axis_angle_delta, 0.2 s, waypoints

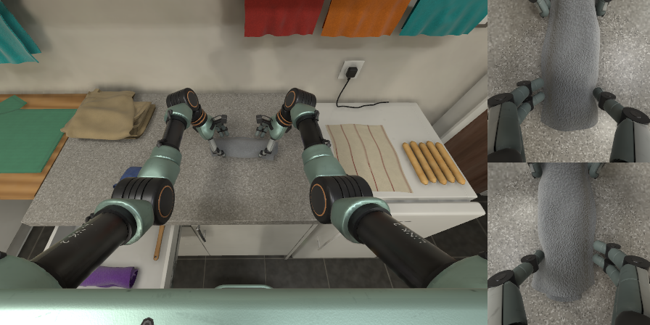R 642 -65 183, 7 43 -90, 100 1 8, 74, tips 0 -47 145, 12 45 147, -12 45 147. L 642 77 185, 7 -43 -90, -100 0 -8, 75, tips 0 46 146, 12 -45 147, -12 -46 146. Base. Head 0 56. Camera 127 0 829, 55 0 -83, 0 -100 0

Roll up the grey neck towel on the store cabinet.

right position: -0.3 0.0 1.2; gripper: 7.4; thumb: 0.0 0.0 0.0; index: 0.0 0.0 0.0; middle: 0.0 0.0 0.0
left position: -0.3 0.0 1.2; thumb: 0.0 0.1 -0.1; index: 0.0 -0.1 0.0; middle: 0.0 0.0 0.0
base: 0.0 0.0 0.0
